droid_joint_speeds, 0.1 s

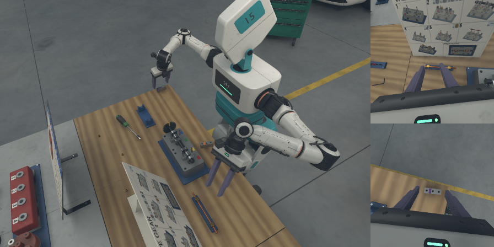R joints 115 87 -106 129 -100 108 124, 326 -449 60, 3 -34 -94, -100 -10 0, 86. L joints 123 76 -98 118 -102 91 50, 485 399 192, 54 19 -82, 21 -97 -10, 50. Torso joints 313. Base. Camera 760 743 1025, -30 -61 -73, -87 49 -5

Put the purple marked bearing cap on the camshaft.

[-0.11, 0.09, -0.05, 0.06, -0.15, -0.13, -0.08, 0.33, 0.00, 0.00, 0.00, 0.00, 0.00, 0.00, 0.00, 0.61, 0.000, 0.000, 0.000, 0.00]
